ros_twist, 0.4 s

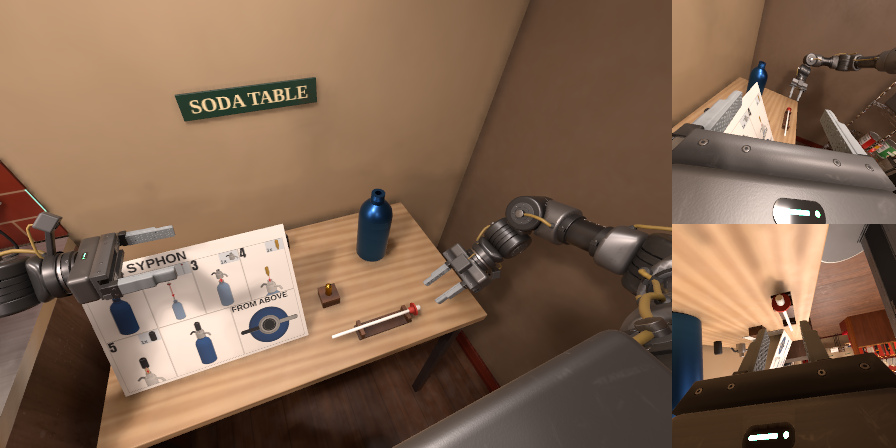R 399 -417 94, 4 74 -67, -100 6 0, 44. L 531 109 350, 3 -99 -12, -99 -5 16, 110. Base. Camera 125 -32 741, 65 -27 -71, -39 -92 0

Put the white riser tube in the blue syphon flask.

right_twist: {linear: {x: 0.003, y: 0.031, z: -0.080}, angular: {x: 0.00, y: 0.00, z: 0.00}}
right_gripper: {position: 0.044}
left_twist: {linear: {x: 0.000, y: 0.000, z: 0.000}, angular: {x: 0.00, y: 0.00, z: 0.00}}
left_gripper: {position: 0.110}
cmd_vel: {linear: {x: 0.000, y: 0.000}, angular: {z: 0.000}}
